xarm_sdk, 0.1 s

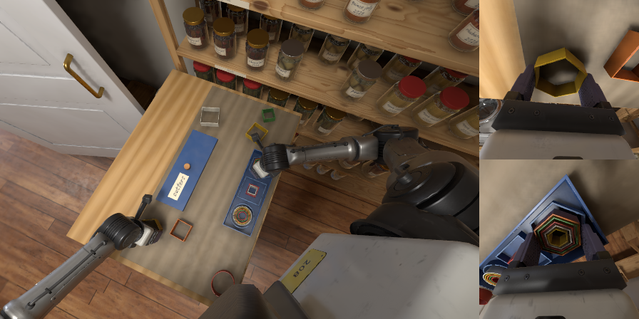R 299 -245 51, 17 -1 -99, -8 -100 0, 71. L 405 209 44, 0 1 -100, -93 -38 0, 75. Base. Camera 199 -35 795, 23 -21 -95, -67 -74 0
right.set_servo_cartesian([299.3, -244.8, 51.3, 180.0, -9.7, -4.3])
right.set_gripper_position(641)
left.set_servo_cartesian([405.2, 209.4, 43.9, -180.0, 0.4, -67.7])
left.set_gripper_position(676)
base.move(0.0, 0.0, 0.0)

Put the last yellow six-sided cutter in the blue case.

right.set_servo_cartesian([299.2, -244.9, 51.5, 180.0, -9.8, -4.4])
right.set_gripper_position(723)
left.set_servo_cartesian([405.2, 209.3, 44.1, -179.9, 0.4, -67.7])
left.set_gripper_position(553)
